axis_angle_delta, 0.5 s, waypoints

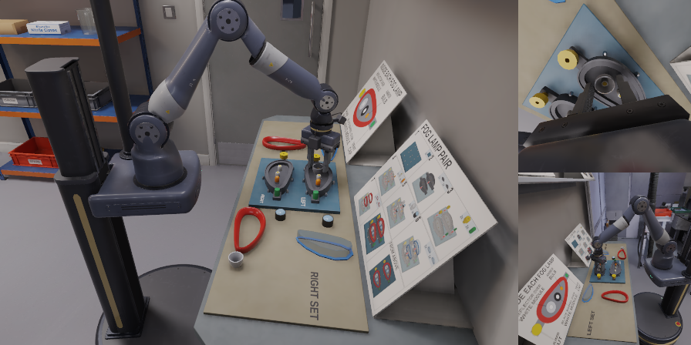R 557 0 59, 1 0 -100, 75 -67 1, 43. Base. Camera 307 -953 625, 6 85 -52, 100 -7 -1

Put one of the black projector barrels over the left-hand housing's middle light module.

position: 0.0 -0.1 1.4; rotation: 0.37 -0.93 -0.06 0.1; gripper: 4.2
